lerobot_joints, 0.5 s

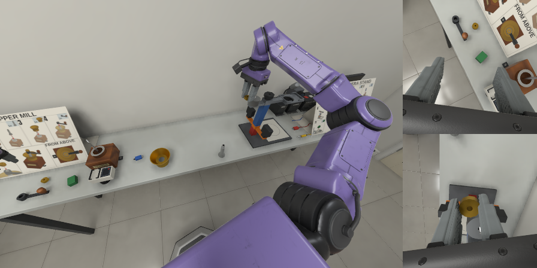R joints 131 74 69 90 48 139 -131, 468 -458 326, 0 1 -100, 100 7 0, 27. L joints 146 64 49 113 45 106 49, 528 377 324, 44 38 -81, 66 -75 0, 70. Torso joints 735. Base. Camera 119 -37 658, 58 -31 -75, -48 -88 0
{"right_j1.pos": 131.2, "right_j2.pos": 74.1, "right_j3.pos": 69.0, "right_j4.pos": 90.1, "right_j5.pos": 48.2, "right_j6.pos": 139.1, "right_j7.pos": -131.2, "right_grip.pos": 28, "left_j1.pos": 145.7, "left_j2.pos": 64.4, "left_j3.pos": 49.2, "left_j4.pos": 113.5, "left_j5.pos": 45.4, "left_j6.pos": 105.7, "left_j7.pos": 49.0, "left_grip.pos": 74, "t1.pos": 734.6, "forward.pos": 0.0, "left.pos": 0.0, "turn_left.pos": 0.0}

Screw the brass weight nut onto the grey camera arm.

{"right_j1.pos": 134.0, "right_j2.pos": 72.2, "right_j3.pos": 64.1, "right_j4.pos": 77.4, "right_j5.pos": 45.2, "right_j6.pos": 139.6, "right_j7.pos": -145.4, "right_grip.pos": 0, "left_j1.pos": 145.8, "left_j2.pos": 64.5, "left_j3.pos": 49.2, "left_j4.pos": 113.5, "left_j5.pos": 45.4, "left_j6.pos": 105.7, "left_j7.pos": 48.9, "left_grip.pos": 74, "t1.pos": 734.6, "forward.pos": 0.0, "left.pos": 0.0, "turn_left.pos": 0.0}
